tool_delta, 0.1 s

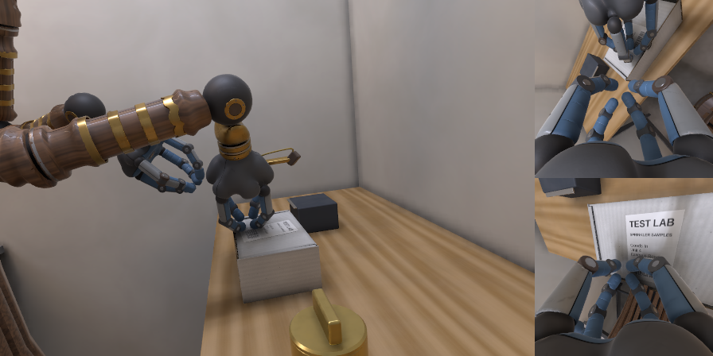R -69 214 664, -3 88 47, -61 36 -70, 20, tips 0 -21 179, 19 -1 178, -1 19 178, -21 0 179. L -194 130 720, 74 67 0, -8 10 -99, 35, tips 0 24 179, 27 0 179, 0 -30 179, -7 0 178. Base. Camera 319, -2 19 98, 99 11 0

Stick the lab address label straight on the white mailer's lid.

R504489493500500500502t500500500i502501501m502502501r499500501 L500500500500500500501t500500500i500500500m500500500r501500500 B500500500
